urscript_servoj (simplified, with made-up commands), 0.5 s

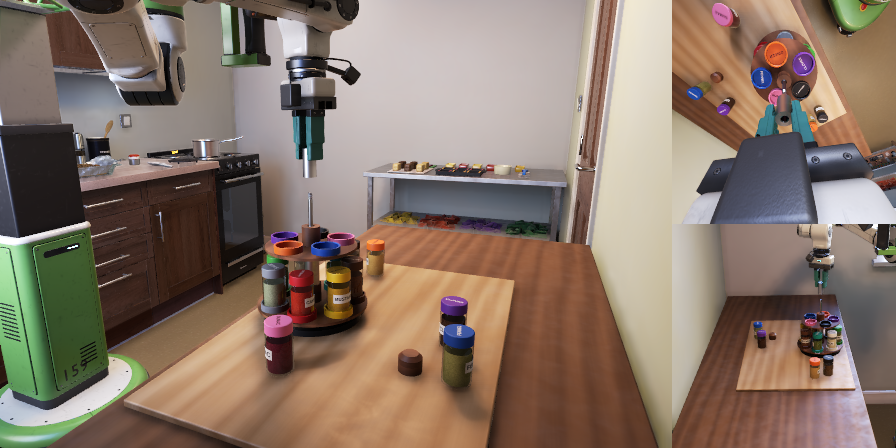R joints 59 104 -84 125 -76 86 3, 654 26 318, 0 0 -100, -90 44 0, 23. Torso joints 480. Base. Camera 1017 -684 386, -39 89 -24, 92 40 -1
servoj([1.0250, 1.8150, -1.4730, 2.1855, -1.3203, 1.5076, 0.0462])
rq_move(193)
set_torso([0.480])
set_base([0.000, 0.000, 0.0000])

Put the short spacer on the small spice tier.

servoj([1.0117, 1.7675, -1.5543, 2.2055, -1.4073, 1.4660, 0.0688])
rq_move(220)
set_base([0.000, 0.000, -0.0002])
